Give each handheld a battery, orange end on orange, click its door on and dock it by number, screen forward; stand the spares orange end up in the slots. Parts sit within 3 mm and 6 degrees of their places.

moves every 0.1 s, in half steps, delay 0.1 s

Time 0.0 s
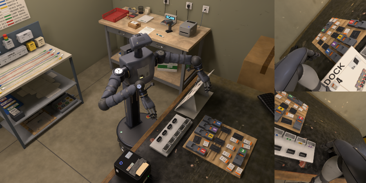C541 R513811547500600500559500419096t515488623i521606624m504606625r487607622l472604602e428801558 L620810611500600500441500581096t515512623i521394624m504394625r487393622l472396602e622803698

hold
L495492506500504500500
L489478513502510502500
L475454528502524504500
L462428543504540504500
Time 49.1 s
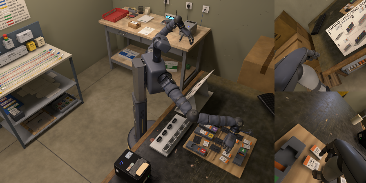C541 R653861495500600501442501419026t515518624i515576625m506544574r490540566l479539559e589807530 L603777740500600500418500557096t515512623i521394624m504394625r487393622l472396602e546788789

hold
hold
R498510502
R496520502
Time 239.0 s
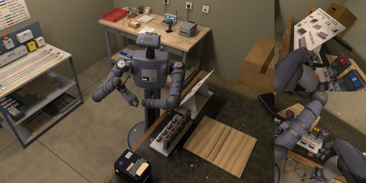C541 R483804562513599509577495437026t515526624i524567625m506567625r490540566l479539559e407815596 L558841582574538445440499420040t515491624i515416626m506456574r490459564l478461558e555784545

L502454500500500496500r500501501e486442499
L500478500e486468503
Le494490501
hold
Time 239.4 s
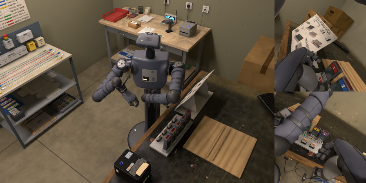C541 R483804562513599509577495437026t515526624i524567625m506567625r490540566l479539559e407815596 L558829582574537445440500420040t515491624i515416626m506457574r490459566l479461559e553773545

hold
hold
hold
L500500500
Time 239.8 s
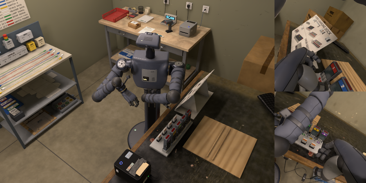C541 R483804562513599509577495437026t515526624i524567625m506567625r490540566l479539559e407815596 L558829582575537445440500420040t515491624i515416626m506457574r490460566l479461560e553773545

hold
hold
hold
hold
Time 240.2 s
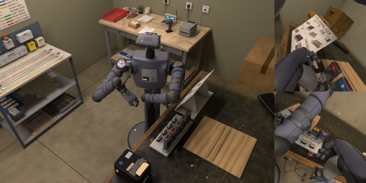C541 R483804562513599509577495437026t515526624i524567625m506567625r490540566l479539559e407815596 L558829582575537445440500420040t515491624i515416626m506457574r490460566l479461560e553773545

hold
hold
hold
hold
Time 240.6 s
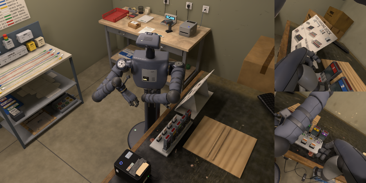C541 R483804562513599509577495437026t515526624i524567625m506567625r490540566l479539559e407815596 L558829582575537445440500420040t515491624i515416626m506457574r490460566l479461560e553773545

done
